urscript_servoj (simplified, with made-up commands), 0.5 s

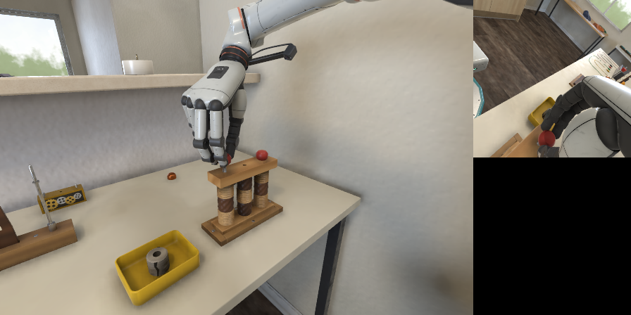R joints 12 18 78 -13 128 -165, 549 7 194, 1 0 -100, -32 95 0, 20, tips 21 43 176, 34 85 178, 9 83 177, -14 61 79, -31 59 72. Torso joints 347. Base. Camera 186 276 360, 72 -60 -36, -65 -76 -1
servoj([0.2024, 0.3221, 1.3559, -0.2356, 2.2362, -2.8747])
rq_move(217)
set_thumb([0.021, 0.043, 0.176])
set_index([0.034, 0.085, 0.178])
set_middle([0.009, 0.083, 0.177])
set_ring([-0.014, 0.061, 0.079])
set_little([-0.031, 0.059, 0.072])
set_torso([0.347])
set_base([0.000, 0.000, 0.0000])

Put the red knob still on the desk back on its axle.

servoj([0.2028, 0.3196, 1.3819, -0.2198, 2.2058, -2.8681])
rq_move(246)
set_thumb([0.021, 0.054, 0.173])
set_index([0.033, 0.079, 0.176])
set_middle([0.009, 0.078, 0.175])
set_ring([-0.014, 0.062, 0.079])
set_little([-0.030, 0.059, 0.073])
set_base([0.000, 0.000, 0.0002])
